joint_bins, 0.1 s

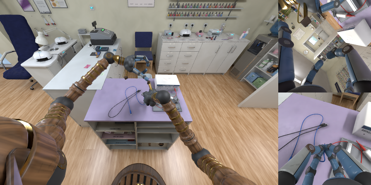R joints 31 27 -66 125 17 -91 152, 657 50 78, 58 36 -73, -5 -88 -48, 3, tips 0 -9 178, 10 1 180, 1 13 179, -13 -3 179. L joints 49 61 -66 96 -64 60 129, 754 62 301, 14 -95 -26, -4 26 -97, 20, tips 0 20 163, 140 0 163, 0 -20 163, -144 0 159. Torso joints 356. Base. Camera 116 16 701, 68 12 -72, 17 -98 0

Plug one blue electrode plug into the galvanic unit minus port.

126 127 126 127 128 128 127 0 128 128 128 128 128 128 128 128 128 128 128 128 128 128 128 128 128 128 128 26 128 128 128 128 128 128 128 128 128 128 128 128 128 128 128 128
